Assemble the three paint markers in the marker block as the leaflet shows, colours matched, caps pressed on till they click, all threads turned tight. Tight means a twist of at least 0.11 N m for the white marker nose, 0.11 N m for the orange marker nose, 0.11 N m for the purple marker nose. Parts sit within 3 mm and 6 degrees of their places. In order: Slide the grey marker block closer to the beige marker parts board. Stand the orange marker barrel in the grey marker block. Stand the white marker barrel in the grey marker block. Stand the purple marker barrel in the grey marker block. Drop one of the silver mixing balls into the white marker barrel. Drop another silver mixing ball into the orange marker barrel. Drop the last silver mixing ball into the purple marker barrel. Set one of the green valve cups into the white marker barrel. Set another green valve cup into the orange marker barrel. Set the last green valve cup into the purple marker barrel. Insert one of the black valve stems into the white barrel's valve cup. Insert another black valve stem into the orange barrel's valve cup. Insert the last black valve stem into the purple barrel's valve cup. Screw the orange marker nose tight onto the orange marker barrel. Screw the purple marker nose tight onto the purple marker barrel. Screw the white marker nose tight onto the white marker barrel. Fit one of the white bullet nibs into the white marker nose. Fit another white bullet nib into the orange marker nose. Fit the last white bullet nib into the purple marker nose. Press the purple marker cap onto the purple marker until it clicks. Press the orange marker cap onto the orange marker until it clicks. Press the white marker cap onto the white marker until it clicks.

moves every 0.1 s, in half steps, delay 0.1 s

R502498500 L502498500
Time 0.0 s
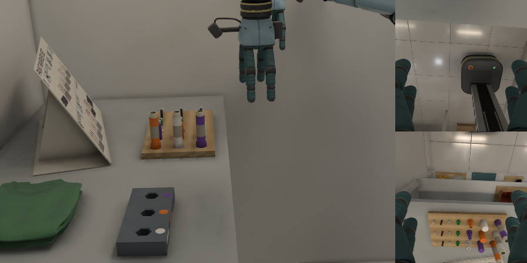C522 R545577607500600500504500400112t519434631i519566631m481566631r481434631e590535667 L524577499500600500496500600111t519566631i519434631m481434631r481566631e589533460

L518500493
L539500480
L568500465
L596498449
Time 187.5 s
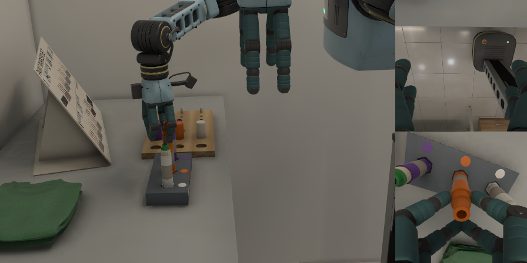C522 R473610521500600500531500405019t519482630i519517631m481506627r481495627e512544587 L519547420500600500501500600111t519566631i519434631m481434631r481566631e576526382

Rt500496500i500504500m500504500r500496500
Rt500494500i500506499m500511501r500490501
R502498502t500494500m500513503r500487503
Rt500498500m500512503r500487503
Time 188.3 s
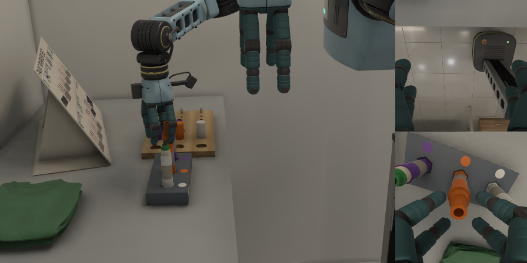C522 R473609521500600500533500405033t519475631i519525631m481522630r481478630e512544587 L519547420500600500501500600111t519566631i519434631m481434631r481566631e576526382

R515468488500386500500
R521476488500362500500m500501500
R523486490500350500500
R525494493498344500500
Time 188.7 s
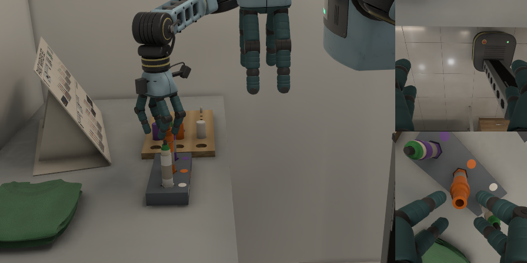C522 R474605520500600500576500434033t519476631i519525631m481524631r481476631e511541586 L519547420500600500501500600111t519566631i519434631m481434631r481566631e576526382

R526498497498344500500
R526498503498342500500
R525498510500342500500
R524498516500342500500
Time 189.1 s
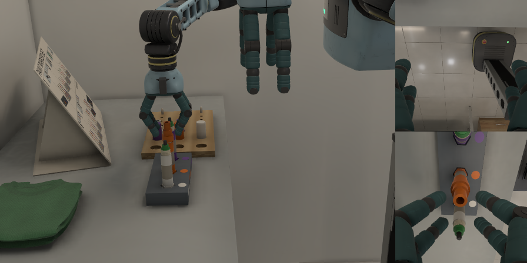C522 R478604519500600500599500514033t519476631i519525631m481524631r481476631e511539587 L519547420500600500501500600111t519566631i519434631m481434631r481566631e576526382

R522498518500342500500
R516500523500344500500
R513500525500342500500
R507500527500342500500
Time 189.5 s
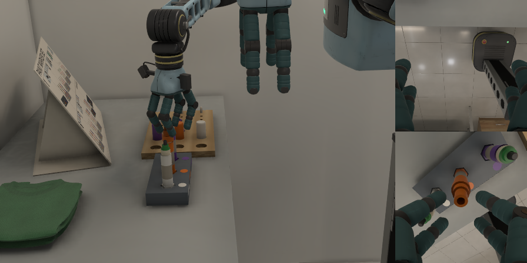C522 R481604521500600500554500584033t519476631i519525631m481524631r481476631e511538590 L519547420500600500501500600111t519566631i519434631m481434631r481566631e576526382

R503500528500342500500
R497498526498342500500e504484516
R492498523498344500500
R486498521500342500500
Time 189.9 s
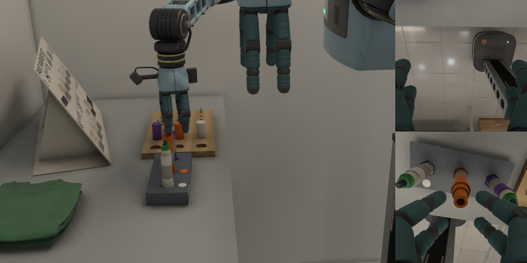C522 R481604525500600500471500596033t519476631i519525631m481524631r481476631e512536594 L519547420500600500501500600111t519566631i519434631m481434631r481566631e576526382

R484500518500342500500
R479506514500342500500
R477516508500342500500
R478526504500352500500
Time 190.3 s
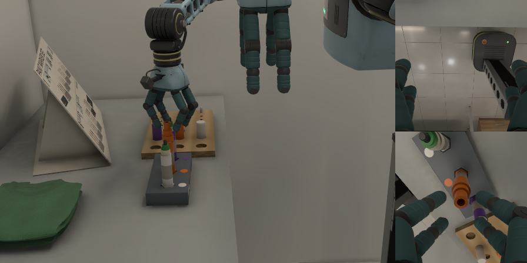C522 R479605527500600500409500541033t519476631i519525631m481524631r481476631e513534595 L519547420500600500501500600111t519566631i519434631m481434631r481566631e576526382

R482530500500372500500
R488526499500404500500
R494516501498442500500
hold
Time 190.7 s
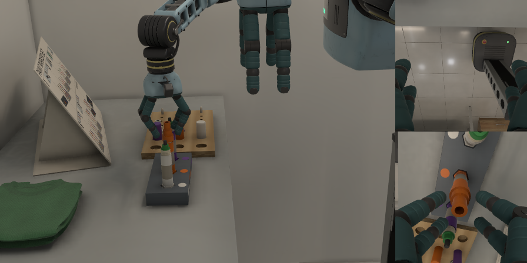C522 R475609528501600500405501469033t519476631i519525631m481524631r481476631e512536592 L519547420500600500501500600111t519566631i519434631m481434631r481566631e576526382

hold
hold
hold
Rt500505500i500494500m500495500r500505500
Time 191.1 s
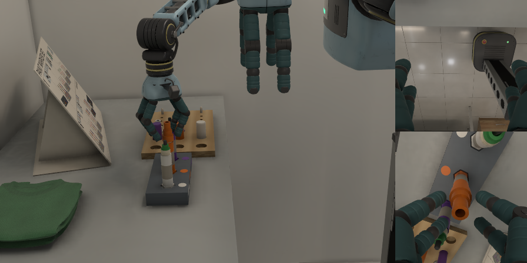C522 R475610528501600500409500458033t519476631i519525631m481524631r481476631e512536592 L519547420500600500501500600111t519566631i519434631m481434631r481566631e576526382

R502498500t500511500i500488500m500489500r500511500
Rt500511500i500488500m500489500r500512500
Rt500503500i500497499m500497500r500503500
Rt500507496i500485493m500490495r500510495
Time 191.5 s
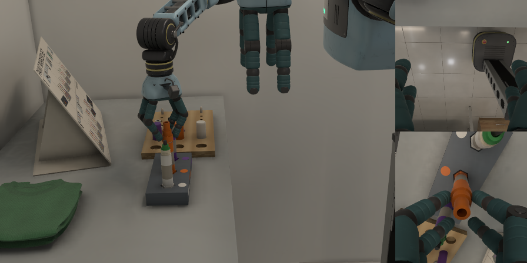C522 R475610527501600500409500458022t519482632i519520633m481515631r481485631e512536592 L519547420500600500501500600111t519566631i519434631m481434631r481566631e576526382

Rt500516491i500471484m500478487r500522487
R502500502500504500500t500523488i500464478m500470481r500529481
R506500503500528500500i500466480m500479486r500521486
R511498507500556500500t500524489i500464479m500479487r500521487
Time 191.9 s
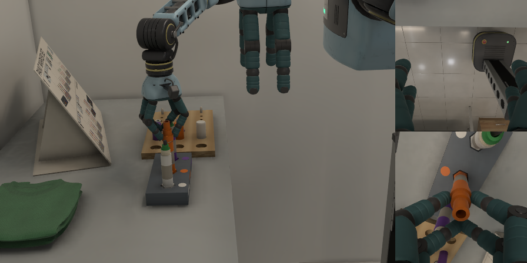C522 R475610527501600500409500459019t519482630i519517630m481505625r481495625e512536592 L519547420500600500501500600111t519566631i519434631m481434631r481566631e576526382

R517498508500592500500
R523498506502618500500
R524500502502636500500
R526500497502644500500e503500506
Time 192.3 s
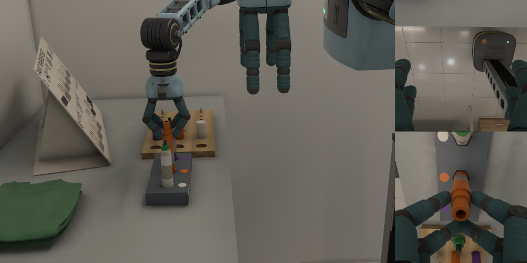C522 R477610528500600500400500507019t519483630i519517630m481505626r481495626e512537594 L519547420500600500501500600111t519566631i519434631m481434631r481566631e576526382

R525500491500648500500
R523500488500648500500
R519500484500648500500
R516500480500648500500
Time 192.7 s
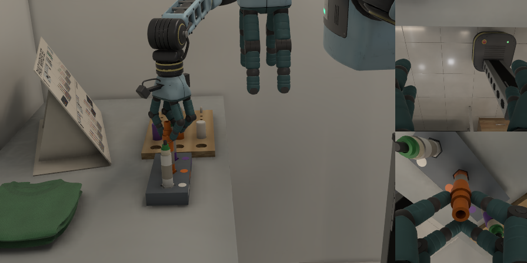C522 R480610526500600500435500576019t519483630i519517630m481505626r481495626e513537594 L519547420500600500501500600111t519566631i519434631m481434631r481566631e576526382

R512500479500648500500
R506498477500648500500
R500498476500648500500
R496500476500648500500
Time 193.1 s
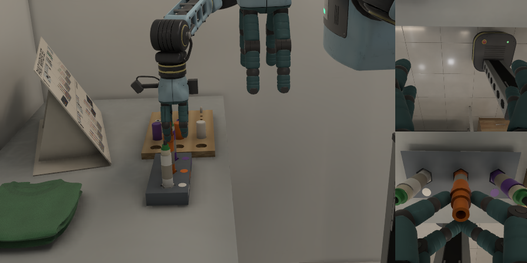C522 R482610523500600500510500599019t519483630i519517630m481505626r481495626e512539592 L519547420500600500501500600111t519566631i519434631m481434631r481566631e576526382

R492500479500648500500
R488500483500648500500
R482500486500648500500
R481500490500648502500
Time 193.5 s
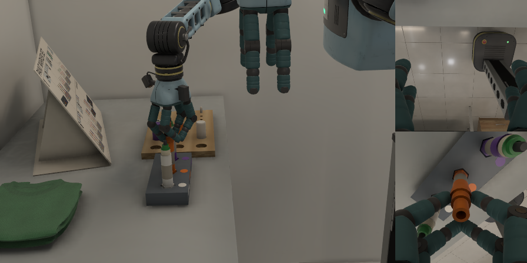C522 R480610519501600500579499561019t519483630i519517630m481505626r481495626e512542588 L519547420500600500501500600111t519566631i519434631m481434631r481566631e576526382

R477500494500648502500
R478500500500648500500
R477500506500648500500
R479498510500644500500
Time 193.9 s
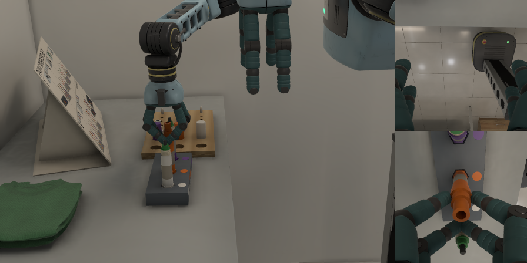C522 R476610518500600500599499485019t519483630i519517630m481505626r481495626e512544586 L519547420500600500501500600111t519566631i519434631m481434631r481566631e576526382

R483500512500630500500
R489498513500608500500
R495498511500572500500
hold
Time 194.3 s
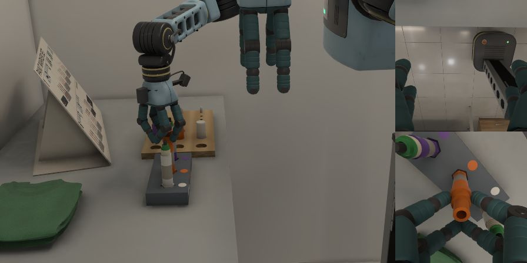C522 R474610520501600500567499426019t519483630i519517630m481505626r481495626e512546585 L519547420500600500501500600111t519566631i519434631m481434631r481566631e576526382

hold
hold
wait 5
R502498500
hold
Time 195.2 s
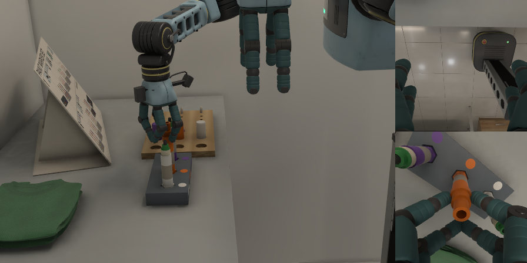C522 R473610520501600500559499419019t519483630i519517630m481505626r481495626e512547586 L519547420500600500501500600111t519566631i519434631m481434631r481566631e576526382

hold
R499498508500536500500
R495498513500566500500e500498504
R495498515500566500500
